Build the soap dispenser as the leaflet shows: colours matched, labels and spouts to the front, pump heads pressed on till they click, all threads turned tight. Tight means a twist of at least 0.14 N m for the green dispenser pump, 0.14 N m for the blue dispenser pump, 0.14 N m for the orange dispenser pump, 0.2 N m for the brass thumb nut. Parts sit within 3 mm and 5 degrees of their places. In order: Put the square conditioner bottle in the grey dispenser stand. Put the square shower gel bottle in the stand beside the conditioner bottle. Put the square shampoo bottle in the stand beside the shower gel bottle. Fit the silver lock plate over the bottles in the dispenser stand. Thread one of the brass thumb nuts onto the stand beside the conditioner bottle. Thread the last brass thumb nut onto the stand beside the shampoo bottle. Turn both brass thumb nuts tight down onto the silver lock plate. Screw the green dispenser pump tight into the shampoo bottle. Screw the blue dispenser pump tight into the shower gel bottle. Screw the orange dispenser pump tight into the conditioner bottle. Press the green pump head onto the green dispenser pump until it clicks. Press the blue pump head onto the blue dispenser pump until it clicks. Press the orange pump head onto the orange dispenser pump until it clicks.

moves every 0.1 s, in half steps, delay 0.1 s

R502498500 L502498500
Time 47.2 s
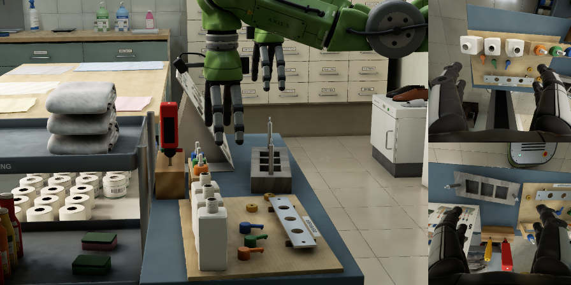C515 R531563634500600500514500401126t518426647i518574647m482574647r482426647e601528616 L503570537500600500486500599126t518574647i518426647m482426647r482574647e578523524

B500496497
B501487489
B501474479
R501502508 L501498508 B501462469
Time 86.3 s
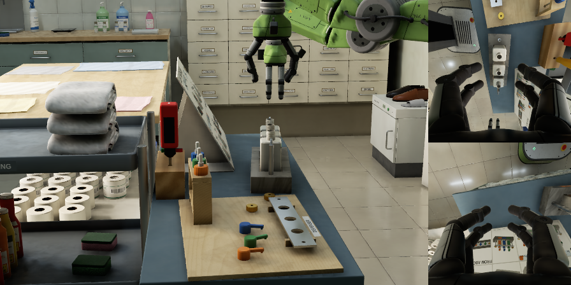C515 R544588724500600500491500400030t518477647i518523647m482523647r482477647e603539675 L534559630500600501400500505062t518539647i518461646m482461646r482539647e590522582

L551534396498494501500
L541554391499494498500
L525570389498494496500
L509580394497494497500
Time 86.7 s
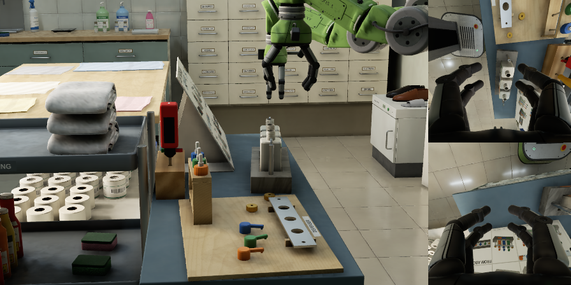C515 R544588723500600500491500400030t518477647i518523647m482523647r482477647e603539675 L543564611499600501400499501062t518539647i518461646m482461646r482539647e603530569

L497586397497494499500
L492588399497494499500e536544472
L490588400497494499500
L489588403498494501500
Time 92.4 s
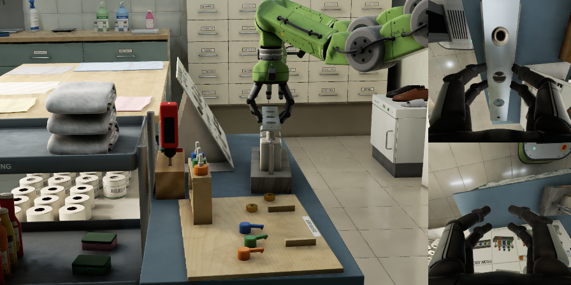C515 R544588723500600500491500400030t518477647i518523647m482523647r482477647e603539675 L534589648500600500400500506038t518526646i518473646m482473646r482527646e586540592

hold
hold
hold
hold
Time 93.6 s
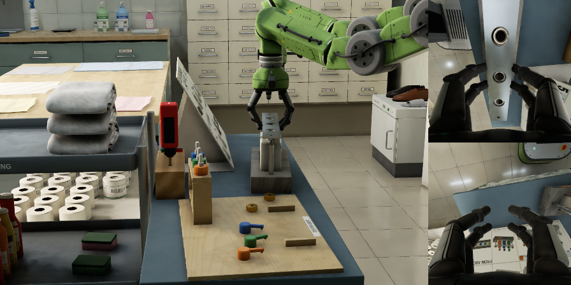C515 R544588724500600500491500400030t518477647i518523647m482523647r482477647e603539675 L534594648500600500400500507038t518526646i518473646m482473646r482527646e587542592

L501514497
L501512497
L502506499
hold
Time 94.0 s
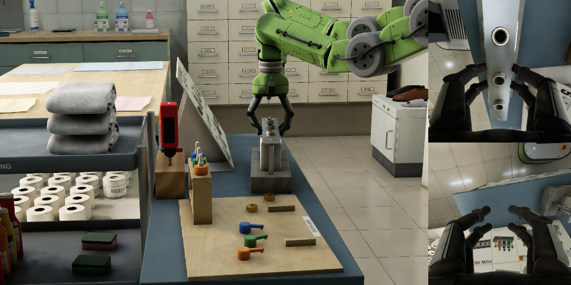C515 R544588723500600500491500400030t518477647i518523647m482523647r482477647e603539675 L534598648500600500400500507038t518526646i518473646m482473646r482527646e587543592

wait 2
L503500497t500489497i500518495m500517495r500483495
Lt500499500i500501500m500501500r500499500
Lt500501500i500499500m500499500r500501500
Lt500501500i500499500m500499500r500501500
Lt500502500i500499500m500499500r500501500
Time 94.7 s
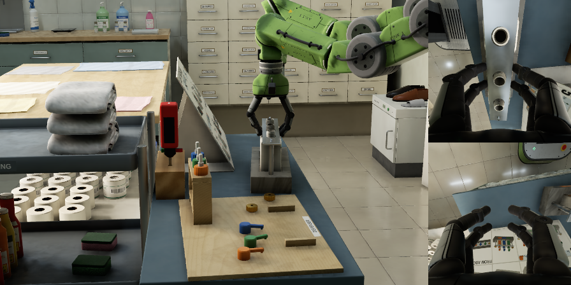C515 R544588723500600500491500400030t518477647i518523647m482523647r482477647e603539675 L534598648500600500400500507041t518528646i518471647m482471646r482528646e587543591

Lt500502500i500498500m500498500r500502500
Lt500506500i500495500m500495500r500506500
Lt500505500
hold
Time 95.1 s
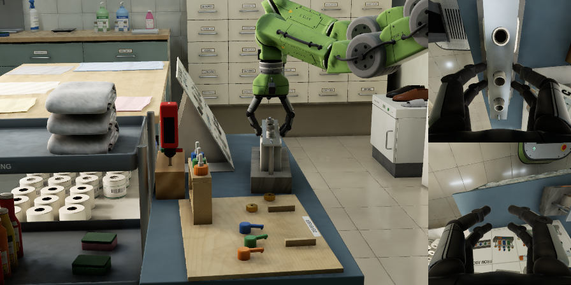C515 R544588723500600500491500400030t518477647i518523647m482523647r482477647e603539675 L535598648500600500400500507047t518531646i518468647m482469646r482531646e587543591

hold
L501484491
L499462477
L498456444
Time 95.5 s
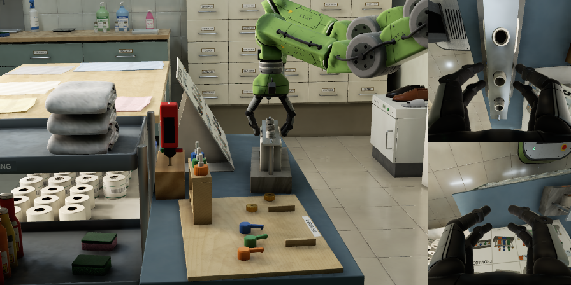C515 R544588724500600500491500400030t518477647i518523647m482523647r482477647e603539675 L534597648500600500400500507053t518535646i518465647m482466646r482535646e587543591

L495468402
L492486375
L490496365
L491512367
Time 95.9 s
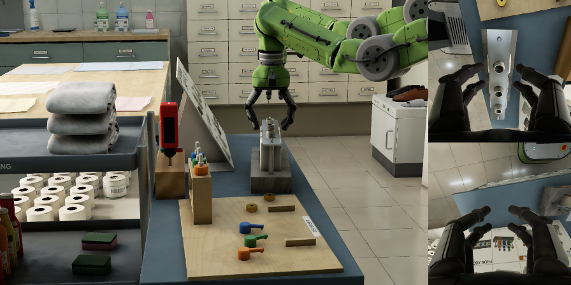C515 R544588723500600500491500400030t518477647i518523647m482523647r482477647e603539675 L533590630500600501400500507053t518535646i518465647m482466646r482535646e591544581

L491534371e535512444
L494562389
L496586415
L497592442
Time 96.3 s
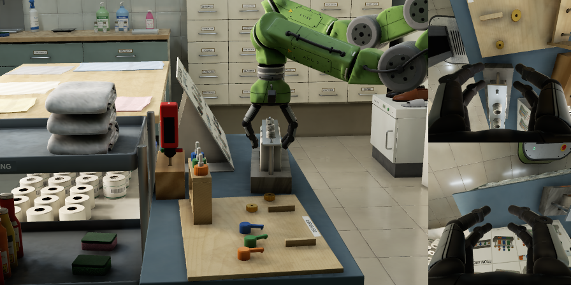C515 R544588723500600500491500400030t518477647i518523647m482523647r482477647e603539676 L531597604500600501400500507053t518535646i518465647m482466646r482535646e598547568

L500576470
L502548488
L503520497
hold
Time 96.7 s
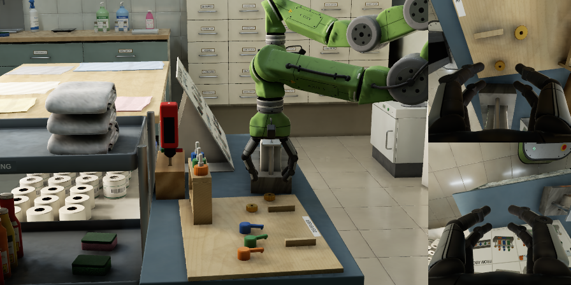C515 R544588723500600500491500400030t518477647i518523647m482523647r482477647e603539675 L530613597501600500400501507053t518535646i518465647m482466646r482535646e601552566

hold
hold
hold
hold
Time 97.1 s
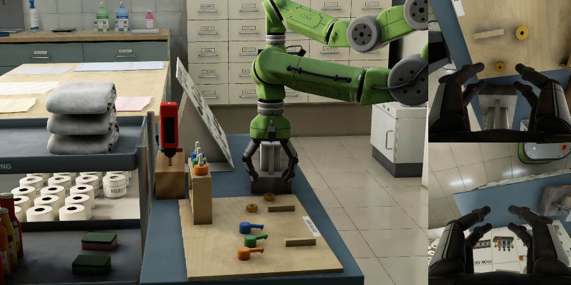C515 R544588723500600500491500400030t518477647i518523647m482523647r482477647e603539675 L530613597500600500400500507053t518535646i518465647m482466646r482535646e601553565

hold
L499524498t500495500i500506500m500505500r500495500
L499548498t500489500i500511500m500511500r500489500
L502554499500502500500t500495500i500504500m500504500r500496500
L502544499t500493499i500511498m500512498r500489498
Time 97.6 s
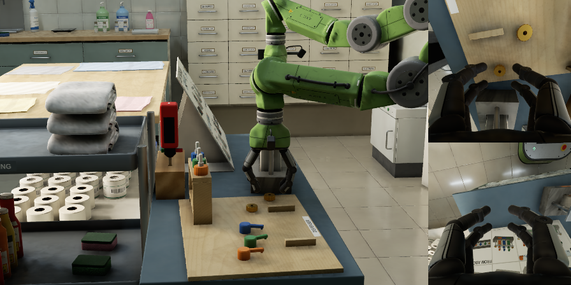C515 R544588723500600500491500400030t518477647i518523647m482523647r482477647e603539675 L530620597501600500400501507039t518527646i518472647m482472646r482528646e600554566

L502526499t500499500i500502500m500502500r500499500
Lt500497501i500503501m500503501r500496501
Lt500493499i500510498m500510498r500491498
Lt500484495i500523492m500523492r500478493
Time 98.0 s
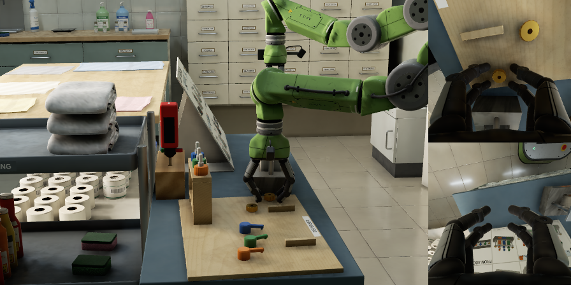C515 R544588723500600500491500400030t518477647i518523647m482523647r482477647e603539675 L530625597501600500400501507031t518524647i518477647m482477647r482524646e600555566

Lt500499500i500501500m500501500r500500501
Lt500500502i500499503m500498503r500501503
Lt500501503i500497504m500497504r500503504
Lr500497501
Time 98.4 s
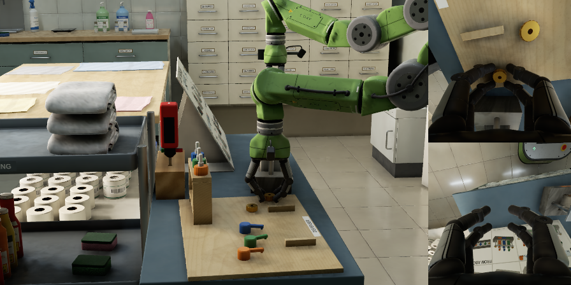C515 R544588723500600500491500400030t518477647i518523647m482523647r482477647e603539675 L530625597500600500400500507017t518518646i518485646m482485646r482517646e600555566

Lt500496500i500504500m500504500r500495500
Lt500495500i500505500m500505500r500495500
Lt500495500i500505500r500495500
Lt500495500i500505500m500505500r500495500
